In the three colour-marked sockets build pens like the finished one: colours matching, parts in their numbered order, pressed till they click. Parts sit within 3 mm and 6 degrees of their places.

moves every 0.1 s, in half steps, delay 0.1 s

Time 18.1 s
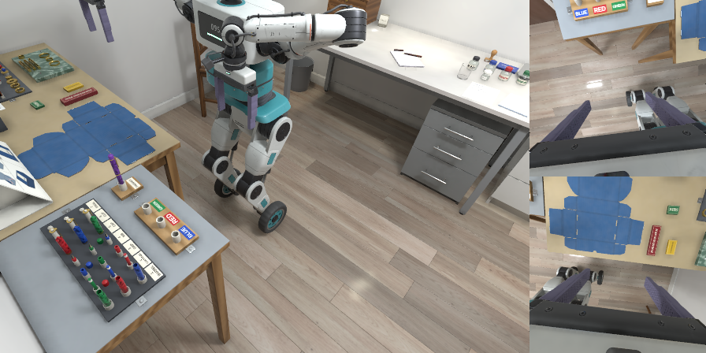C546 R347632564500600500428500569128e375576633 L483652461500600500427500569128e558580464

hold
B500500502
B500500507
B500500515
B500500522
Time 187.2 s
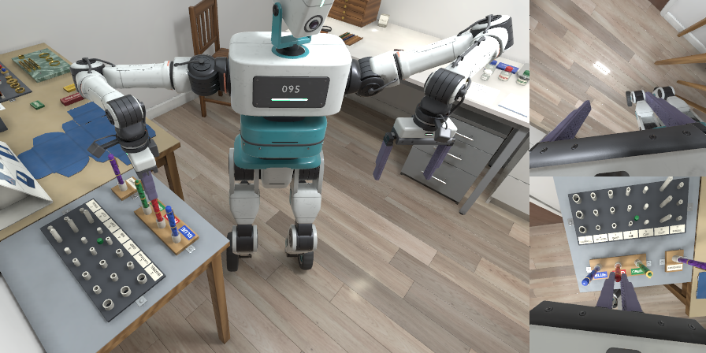C546 R429670394501600500446501584015e384616454 L598652400500600500400500495128e648579456

hold
hold
R501502502500500500510
hold
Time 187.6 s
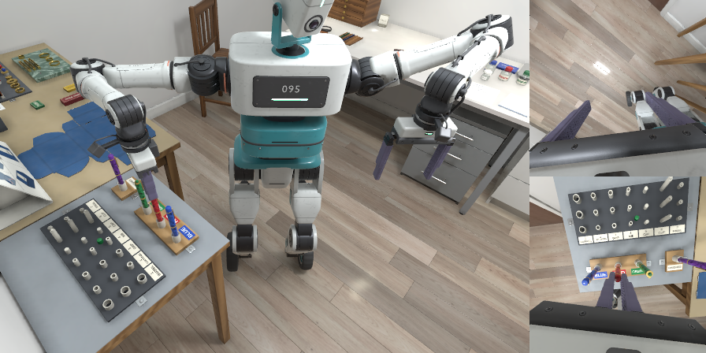C546 R429670394500600499446501584015e384616454 L598652400500600500400500495128e648579456

hold
hold
R498502501502500499500
hold
R500502500
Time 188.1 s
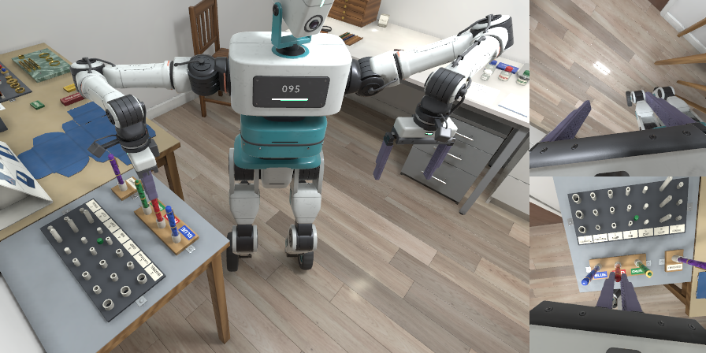C546 R429671395500600500446500584025e384616454 L598652400500600500400500495128e648579456

hold
R500492500
R500478500
R495468497
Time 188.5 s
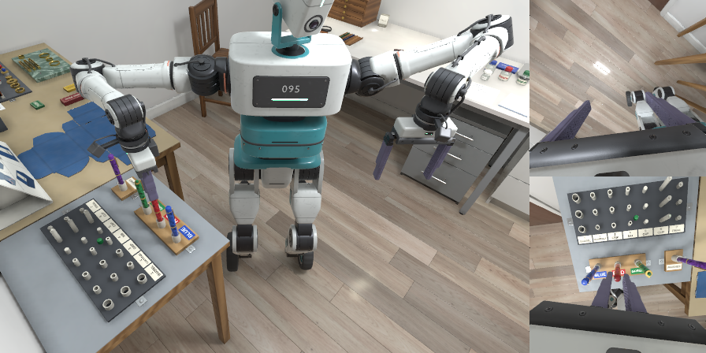C546 R429668395501600500446501584025e384616453 L598652400500600500400500495128e648579456

R484470494
R464484487
R439506479
R421528473
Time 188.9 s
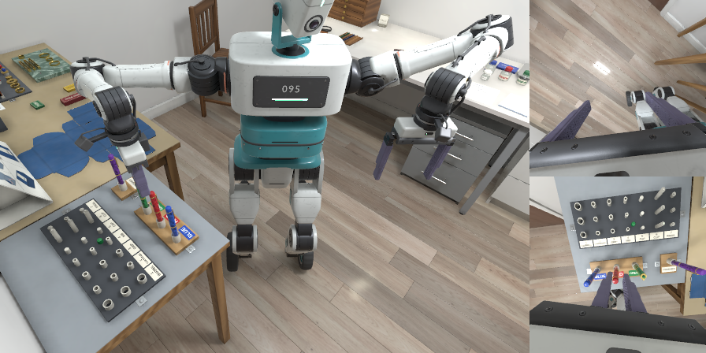C546 R421665392501600500446501584025e383615455 L598652400500600500400500495128e648579456

R412546471
R411556469
R416564470
R420570471
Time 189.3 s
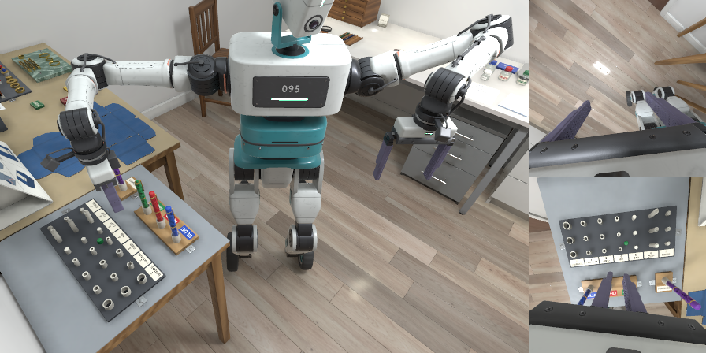C546 R402677385501600500446500584025e383615457 L598652400500600500400500495128e648579456

R425574472
R438574477
R456572482
R475560490
